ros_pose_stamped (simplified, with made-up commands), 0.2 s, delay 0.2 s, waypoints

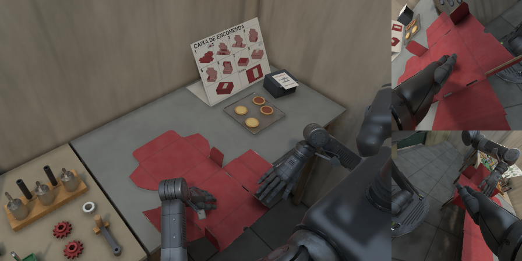R 266 -152 889, 1 6 -100, 3 100 6, 30, tips 56 104 74, 27 143 97, 4 154 102, -17 145 97, -40 123 85. L 399 154 852, -1 20 -98, -12 97 20, 29, tips 55 -104 74, 27 -143 96, 4 -153 103, -17 -145 97, -40 -123 85. Base. Camera -52 499 1838, 55 -44 -71, -62 -78 0
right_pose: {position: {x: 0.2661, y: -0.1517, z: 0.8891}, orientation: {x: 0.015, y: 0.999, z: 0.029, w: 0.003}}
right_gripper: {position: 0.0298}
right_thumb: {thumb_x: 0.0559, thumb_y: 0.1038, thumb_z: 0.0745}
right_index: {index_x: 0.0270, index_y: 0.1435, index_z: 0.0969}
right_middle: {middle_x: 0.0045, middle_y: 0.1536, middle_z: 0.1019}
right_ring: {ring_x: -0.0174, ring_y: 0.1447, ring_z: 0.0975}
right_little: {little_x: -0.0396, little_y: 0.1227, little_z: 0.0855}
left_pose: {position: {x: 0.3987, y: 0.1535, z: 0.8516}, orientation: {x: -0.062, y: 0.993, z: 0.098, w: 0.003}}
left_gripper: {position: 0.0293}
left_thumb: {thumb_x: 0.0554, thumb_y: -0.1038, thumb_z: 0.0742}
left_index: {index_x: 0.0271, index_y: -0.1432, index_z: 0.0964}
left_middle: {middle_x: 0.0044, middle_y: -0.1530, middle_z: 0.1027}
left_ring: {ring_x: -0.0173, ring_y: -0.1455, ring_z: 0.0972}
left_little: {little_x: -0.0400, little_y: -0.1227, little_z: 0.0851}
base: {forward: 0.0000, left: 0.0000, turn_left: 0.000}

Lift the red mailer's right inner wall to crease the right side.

right_pose: {position: {x: 0.2676, y: -0.1765, z: 0.9213}, orientation: {x: 0.014, y: 0.999, z: 0.030, w: 0.004}}
right_gripper: {position: 0.0294}
right_index: {index_x: 0.0270, index_y: 0.1435, index_z: 0.0975}
right_middle: {middle_x: 0.0045, middle_y: 0.1532, middle_z: 0.1027}
right_ring: {ring_x: -0.0174, ring_y: 0.1451, ring_z: 0.0974}
right_little: {little_x: -0.0406, little_y: 0.1231, little_z: 0.0852}
left_pose: {position: {x: 0.3955, y: 0.1570, z: 0.8425}, orientation: {x: -0.059, y: 0.990, z: 0.131, w: -0.007}}
left_gripper: {position: 0.0141}
left_thumb: {thumb_x: 0.0555, thumb_y: -0.1037, thumb_z: 0.0742}
left_index: {index_x: 0.0267, index_y: -0.1428, index_z: 0.0970}
left_middle: {middle_x: 0.0045, middle_y: -0.1363, middle_z: 0.1178}
left_ring: {ring_x: -0.0173, ring_y: -0.1450, ring_z: 0.0980}
left_little: {little_x: -0.0402, little_y: -0.1227, little_z: 0.0850}
base: {forward: 0.0001, left: 0.0005, turn_left: -0.001}
